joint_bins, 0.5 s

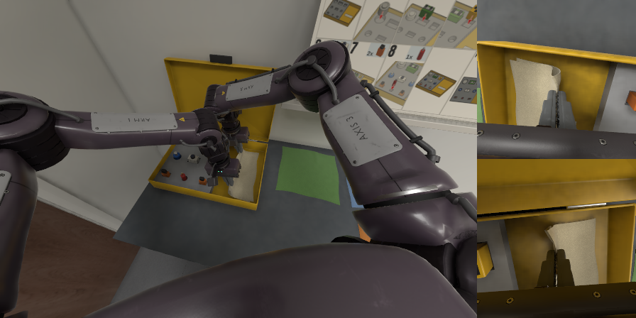R joints 105 5 -135 66 -68 26 -4, 581 -147 60, -2 -22 -97, -47 -86 21, 2. L joints 101 7 -113 91 -57 16 149, 430 -67 61, -9 -18 -98, 45 87 -21, 2. Torso joints 653. Base. Head -15 52. Camera 129 -20 597, 59 -16 -79, -26 -97 0

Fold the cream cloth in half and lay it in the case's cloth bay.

108 111 132 94 123 127 119 0 121 136 119 125 134 124 116 0 128 128 128 128 128 128
